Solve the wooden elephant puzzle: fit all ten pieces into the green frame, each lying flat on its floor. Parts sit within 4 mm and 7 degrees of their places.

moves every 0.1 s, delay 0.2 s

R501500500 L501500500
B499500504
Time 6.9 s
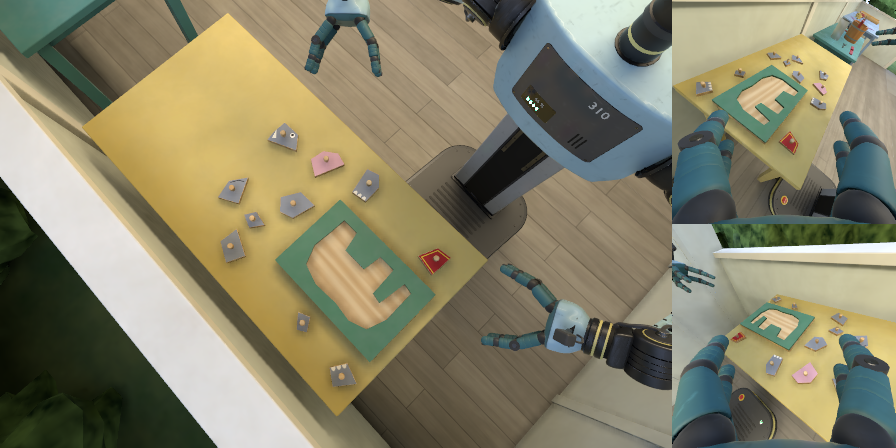C577 R501673369493544410402515515112t519434631i519566631m481566631r481434631e563693440 L571682254422552535522470593112t519566631i519434631m481434631r481566631e676692258

B495500515
R501499501 L501499501 B490500531
B485500546
B482500558
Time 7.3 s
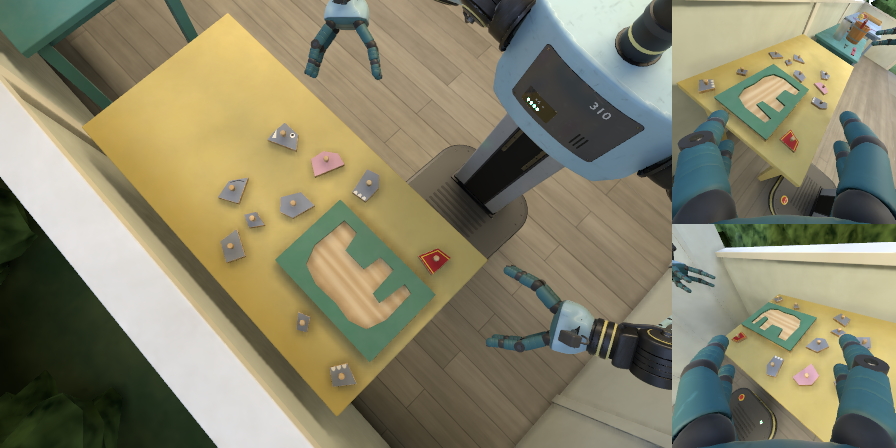C577 R502673365497544410402516511112t519434631i519566631m481566631r481434631e561693439 L577683253421552532518470594112t519566631i519434631m481434631r481566631e682692262

B479500566
B477500572
B476500574
B477499573
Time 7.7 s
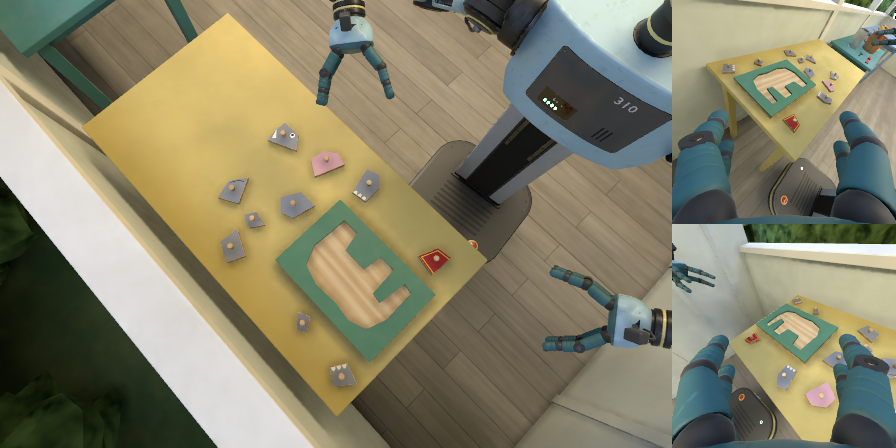C577 R509673349513544411401515493112t519434631i519566631m481566631r481434631e553693433 L603682253416552517501470595112t519566631i519434631m481434631r481566631e704692280

B479499567
B481500558
B485500546
B490500532
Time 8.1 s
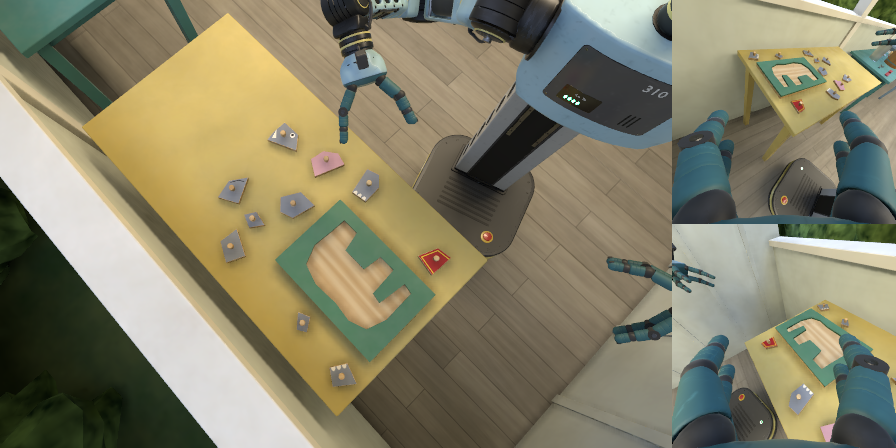C577 R519673334530544415405515474112t519434631i519566631m481566631r481434631e546693424 L630682259415552500482470594112t519566631i519434631m481434631r481566631e724692304

B495500516
hold
hold
hold
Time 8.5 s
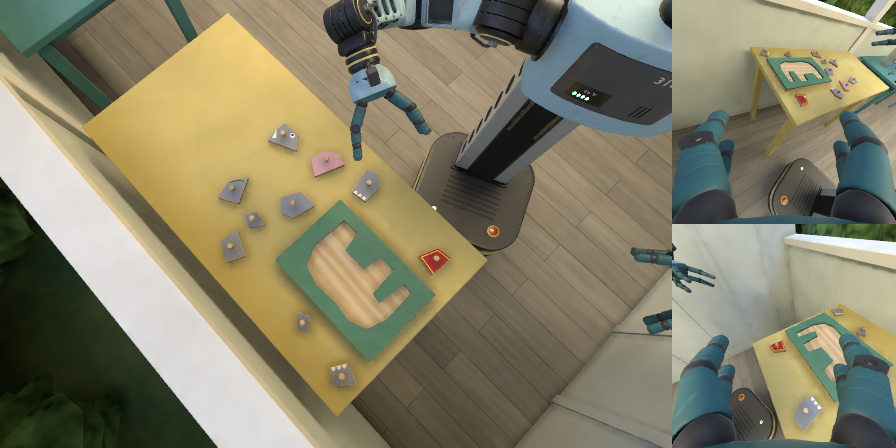C577 R522673330535544417406515468112t519434631i519566631m481566631r481434631e544693422 L638682261415552495476470592112t519566631i519434631m481434631r481566631e729692313

hold
hold
hold
R502500501501500498500
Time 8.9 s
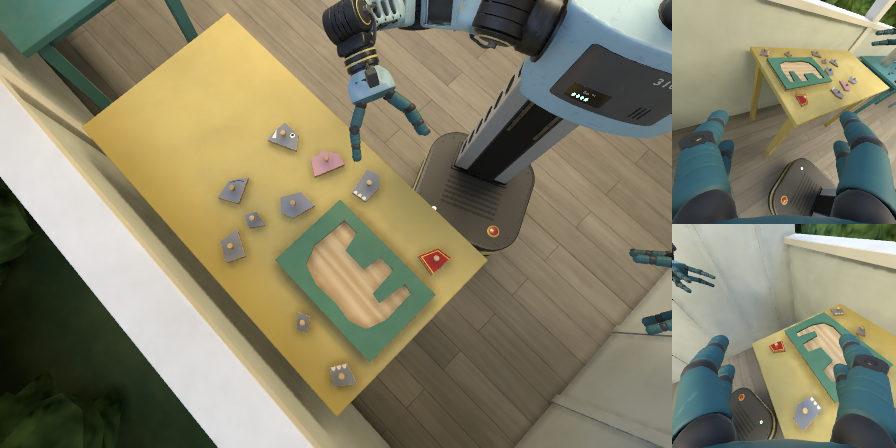C577 R522673330535544417406515468112t519434631i519566631m481566631r481434631e544693422 L637682261415552495477470592112t519566631i519434631m481434631r481566631e729692312

R504501500502501495500
R507502500504502491500
R511503500506504485500
R515504500510506479500e503494509
R520506500513507473500e504491511
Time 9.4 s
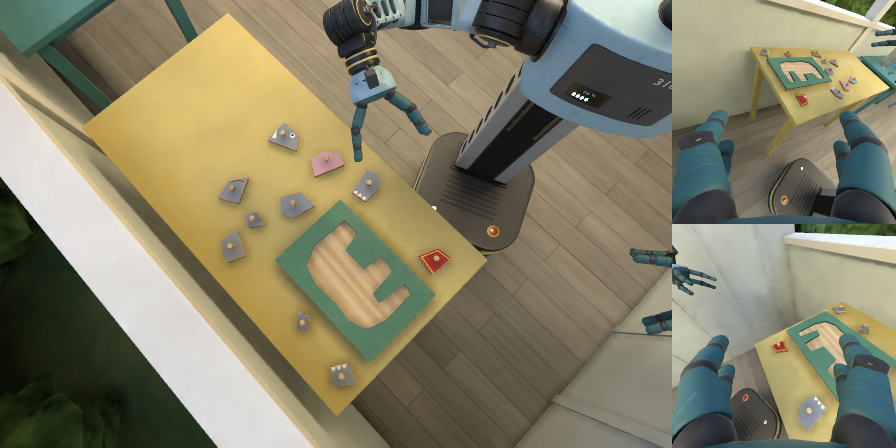C577 R524673330537544418408524471112t519434631i519566631m481566631r481434631e544693422 L637682261415552495477470592112t519566631i519434631m481434631r481566631e729692312

R524507500516508468500e504489513
R527507500519510462500e505488514
R531508501523511457500e505486515
R534506501526513452500e505484516
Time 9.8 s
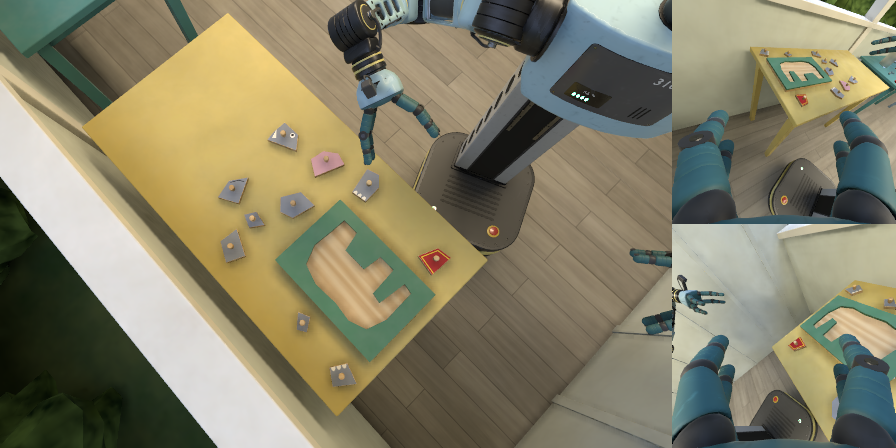C577 R529675329543543421416552482112t519434631i519566631m481566631r481434631e546690426 L637682261415552495477470592112t519566631i519434631m481434631r481566631e729692312

R533498498527515446500e503482516
R526478487523518439500e497481512
R512452472516522429500e487481507
R495429461510525419500e480481502
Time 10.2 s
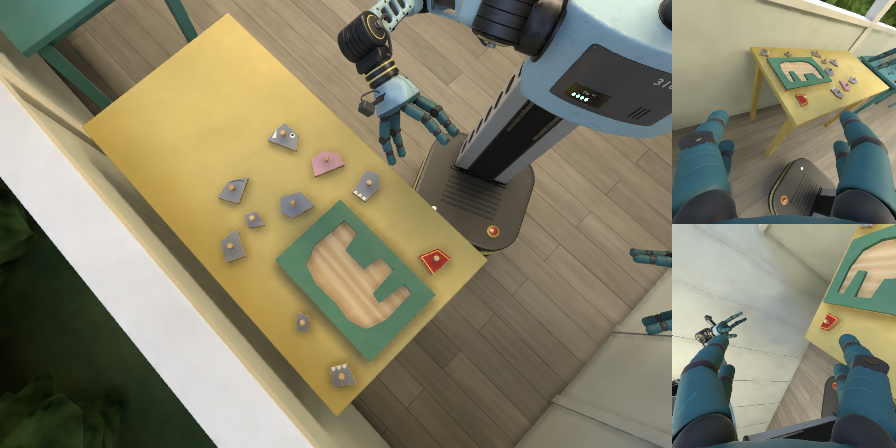C577 R541675328555535424463592516112t519434631i519566631m481566631r481434631e547684431 L637682261415552495477470592112t519566631i519434631m481434631r481566631e729692312

R478417457508526409500e476481498
R462415458509524400500e474481496
R448424462509521392500e475481494
R437440465509517386500e475481492
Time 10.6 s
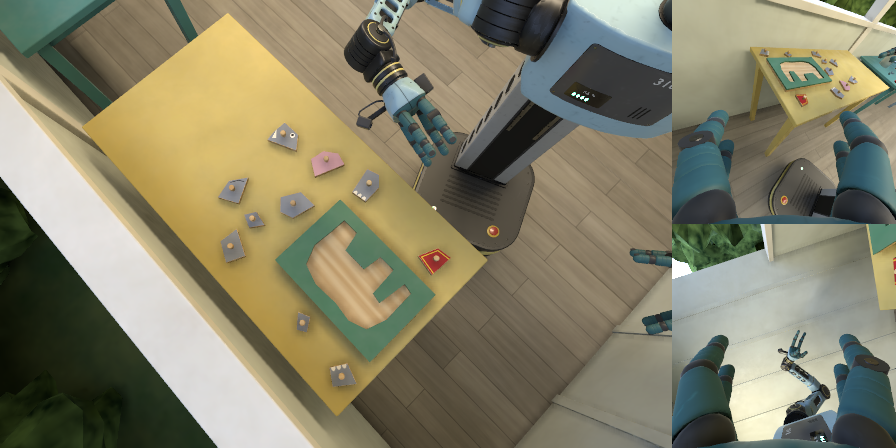C577 R539654317549501413543587525112t519434631i519566631m481566631r481434631e539677431 L637682261415552495477470592112t519566631i519434631m481434631r481566631e729692312

R429461468509514382500e475482490
R425486471507513379500
R426511475505514379500
R432535480504518380500e476482485
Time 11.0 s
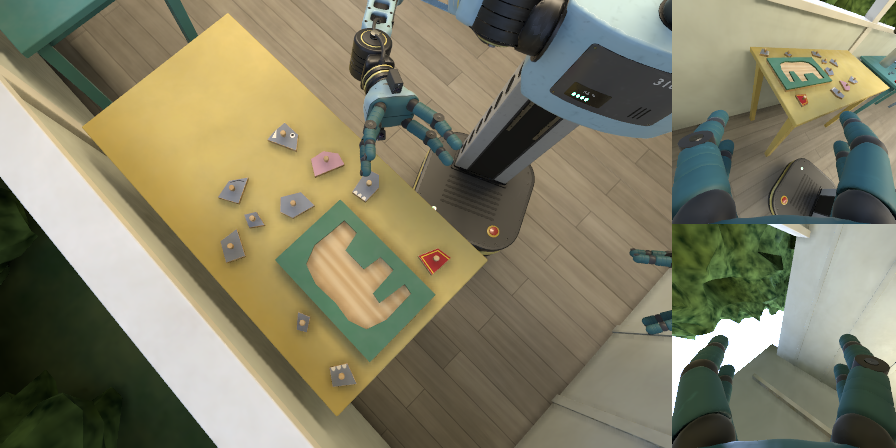C577 R515634304505471404594468514112t519434631i519566631m481566631r481434631e530670428 L637682261415552495476470592112t519566631i519434631m481434631r481566631e729692312

R444558487504522384500e477481484
R456575497504529389500e478481485
R464589517506538396500e485488489
R467596545510544408500
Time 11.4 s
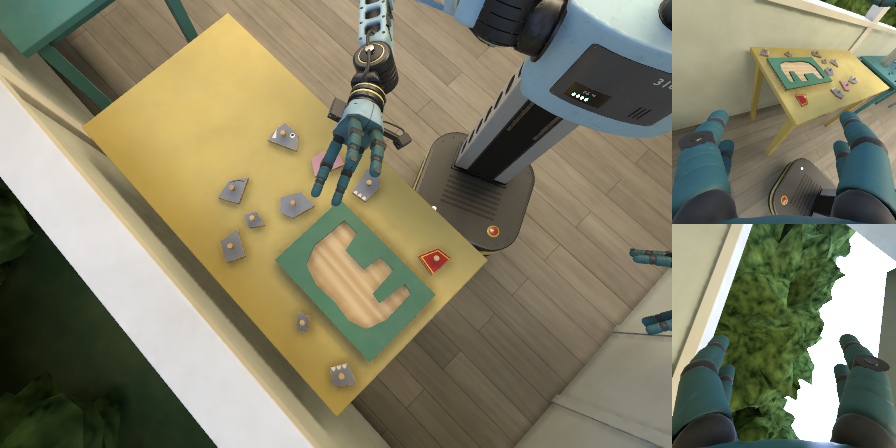C577 R496646298465494406511401502112t519434631i519566631m481566631r481434631e523665424 L637682261415552495476470592112t519566631i519434631m481434631r481566631e729692313

R473596571515543420500e517515512
R481585583514535435500e534529522
R490570581508526450500e545536523
R496557569502519462500e549537520
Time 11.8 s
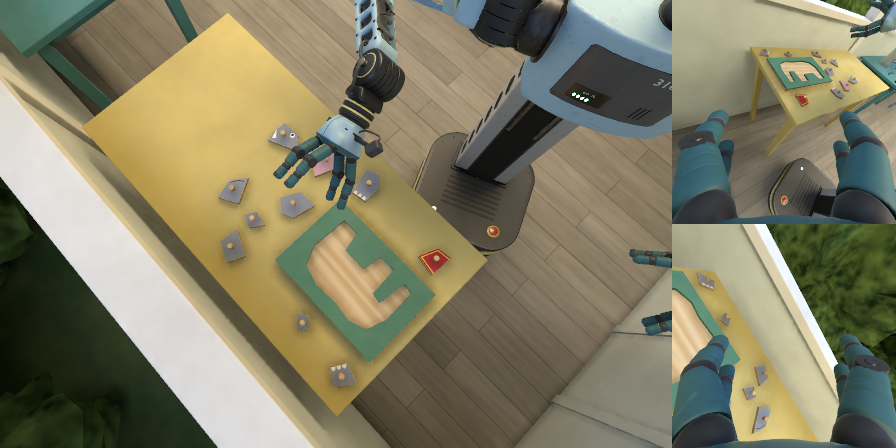C577 R484680316450554433419443514112t519434631i519566631m481566631r481434631e526668426 L637682261415552495477470592112t519566631i519434631m481434631r481566631e729692313

R501548557498514470500e549535515
R506541546496511474500e546532510
R509534538495509478500e542528506
R511528530495507482500e536523502
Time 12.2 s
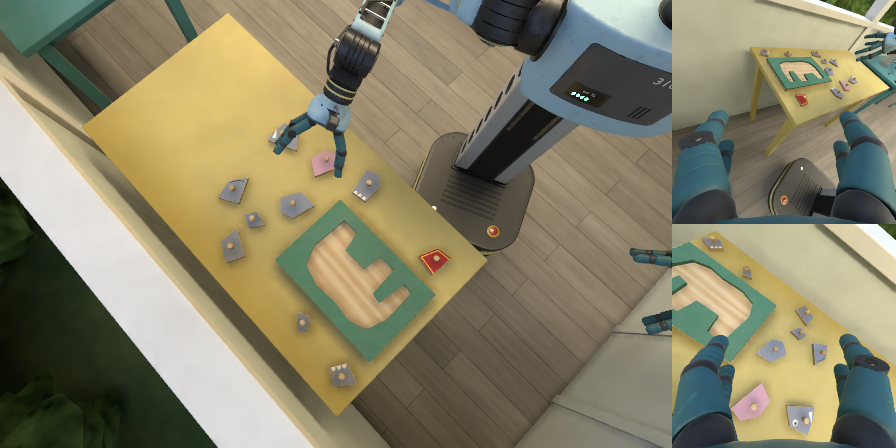C577 R484696334461570440408473529112t519434631i519566631m481566631r481434631e542679432 L637682261415552495477470592112t519566631i519434631m481434631r481566631e729692312

R511523522495505485500e530518501
R510518516496504489500e523514500
R508512510497502492500e515509499
R505507506
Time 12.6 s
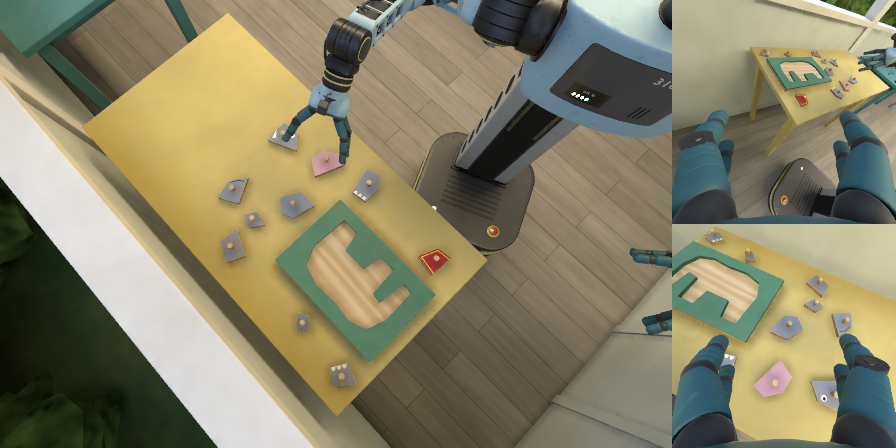C577 R488705344472573438407496537112t519434631i519566631m481566631r481434631e553686432 L637682261415552495477470592112t519566631i519434631m481434631r481566631e729692312

hold
hold
hold
hold
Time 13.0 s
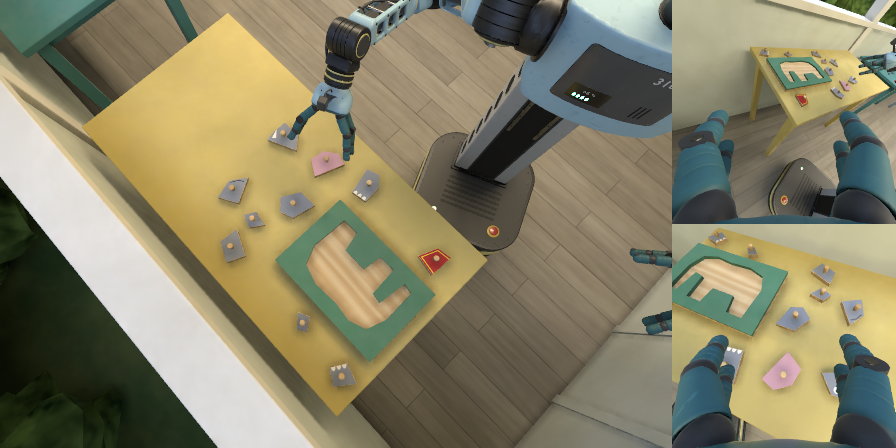C577 R489707345474574437407500538112t519434631i519566631m481566631r481434631e555687432 L637682261415552495477470592112t519566631i519434631m481434631r481566631e729692312

R500501501t500512500i500488500m500488500r500512500e502504498
R500503501e503508495
R501506501t500511500i500489500m500489500r500511500e505511493
R501508500t500510499i500490499m500490499r500510499e506512492
R501509500t500511500i500489500m500489500r500511500
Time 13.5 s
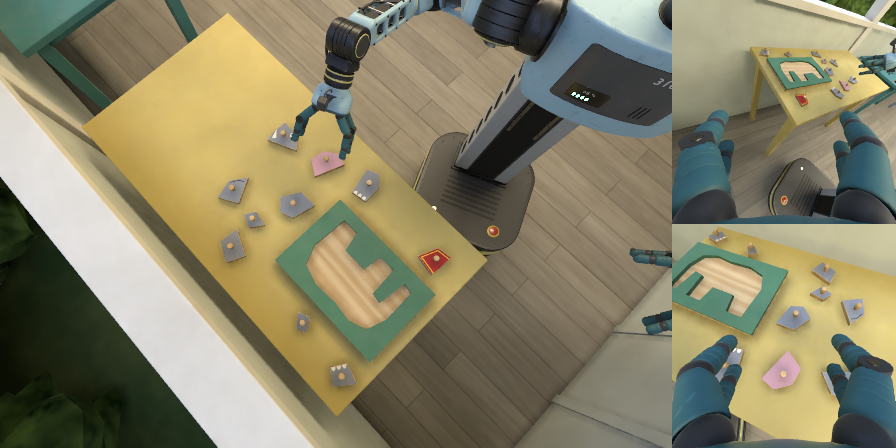C577 R489708345474574437407500538093t519446631i519555631m481555631r481445632e556689431 L637682261415552495477470592112t519566631i519434631m481434631r481566631e729692312

R500510500t500511500i500489500m500489500r500511500
R500511501t500512500i500488500m500488500r500512500
R500511501t500512500i500489500m500489500r500511500
R501511501500501500500t500512500i500489500m500489500r500511500
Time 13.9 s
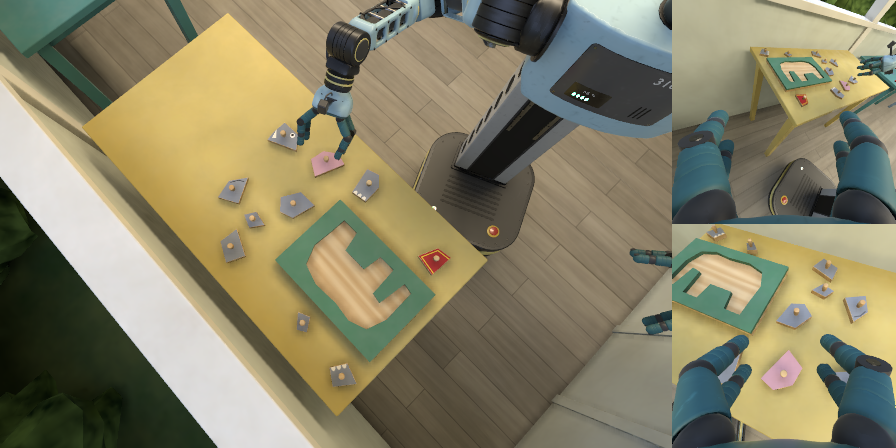C577 R489711345474574437407500538068t519459631i519543631m481543631r481457631e557691430 L637682261415552495477470592112t519566631i519434631m481434631r481566631e729692312

R501510500t500507500i500488500m500488500r500512500
R501511500t500505500i500495500m500495500r500505500
R500510501t500503500i500495500m500495500r500505500
R500511501t500503499i500496499m500496499r500504499
